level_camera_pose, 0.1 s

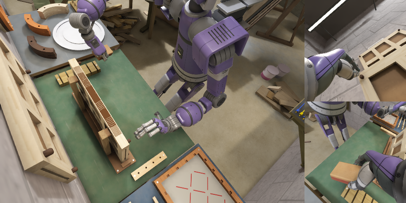R -185 742 735, -9 90 43, 69 36 -62, 55, tips 15 13 124, 24 84 125, 6 84 125, -10 43 56. L 45 648 224, -82 2 -58, 2 100 1, 0, tips 16 -44 124, 24 -53 125, 5 -50 125, -10 -41 60. Base. Camera 927, 13 85 50, 99 -15 0
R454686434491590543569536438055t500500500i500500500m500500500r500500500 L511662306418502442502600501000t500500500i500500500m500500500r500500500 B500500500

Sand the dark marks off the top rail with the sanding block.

R454684433494591542565535433040t504547484i498473495m499474493 L511662306418502442502600501001t500497499i499502499m501502500
